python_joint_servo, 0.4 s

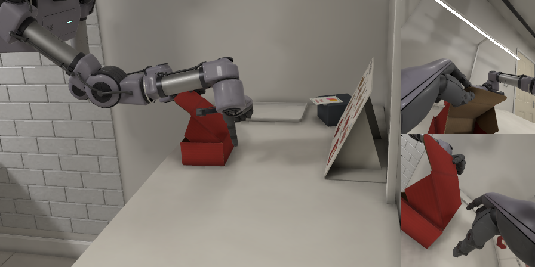R joints 44 -3 57 58 -97 -86, 598 -56 106, 2 39 -92, -10 92 39, 64, tips 14 -7 124, 25 100 126, 5 43 74, -11 40 66, -27 38 59. L joints -13 7 115 107 -39 -43, 446 67 182, 34 -92 -18, -71 -13 -69, 0, tips 15 -37 124, 21 -48 125, 5 -45 62, -12 -42 56, -28 -40 51. Torso joints 477. Base. Camera 852 -1404 588, -24 91 -34, 97 23 -8
right.servo_j([0.766, -0.051, 0.987, 1.017, -1.686, -1.493])
right.gripper.move(0.064)
right.move_thumb(0.014, -0.007, 0.124)
right.move_index(0.025, 0.100, 0.126)
right.move_middle(0.005, 0.043, 0.074)
right.move_ring(-0.011, 0.040, 0.066)
right.move_little(-0.027, 0.038, 0.059)
left.servo_j([-0.222, 0.116, 2.009, 1.863, -0.689, -0.751])
left.gripper.move(0.000)
left.move_thumb(0.015, -0.037, 0.124)
left.move_index(0.021, -0.048, 0.125)
left.move_middle(0.005, -0.045, 0.062)
left.move_ring(-0.012, -0.042, 0.056)
left.move_little(-0.028, -0.040, 0.051)
torso.move(0.477)
base.move(0.000, 0.000, 0.000)

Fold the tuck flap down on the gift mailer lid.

right.servo_j([0.777, -0.169, 0.886, 0.930, -1.615, -1.464])
right.move_thumb(0.015, -0.007, 0.124)
left.servo_j([-0.223, 0.114, 2.009, 1.862, -0.691, -0.751])
left.move_thumb(0.016, -0.048, 0.121)
left.move_index(0.020, -0.038, 0.121)
left.move_ring(-0.011, -0.041, 0.057)
left.move_little(-0.027, -0.040, 0.051)
